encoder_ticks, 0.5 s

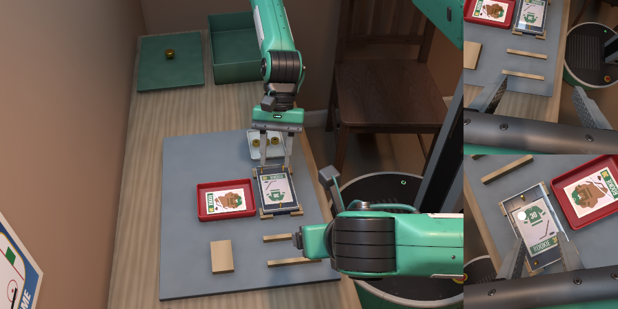R joints 67 12 -96 95 -124 53 19, 517 149 885, 17 46 -87, 94 -33 1, 44. L joints 23 73 -30 97 -70 79 -83, 493 425 976, -3 -61 -79, -100 6 -1, 90. Torso joints 727. Camera 680 830 1603, -7 -71 -70, -99 15 -6
2806,2183,959,3124,641,2656,2262,44,2306,2873,1711,3152,1256,2952,1101,90,727

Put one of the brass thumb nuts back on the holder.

2789,2199,980,3189,576,2907,2665,34,2307,2873,1711,3152,1256,2953,1102,90,726
